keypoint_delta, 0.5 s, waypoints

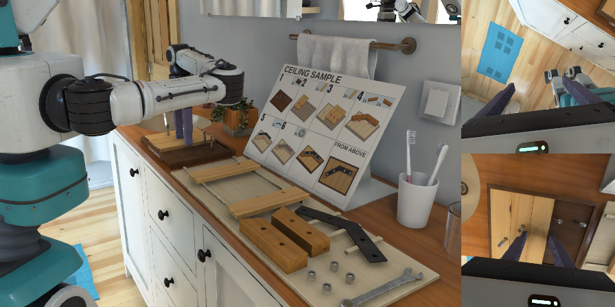R -153 400 1181, 0 100 0, 50 0 -87, 59. L -649 216 1182, 1 100 0, 90 0 -43, 128. Base. Camera 439, 0 36 93, 100 1 0

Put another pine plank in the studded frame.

R500480499503499496498499504 L500500500 B500500500
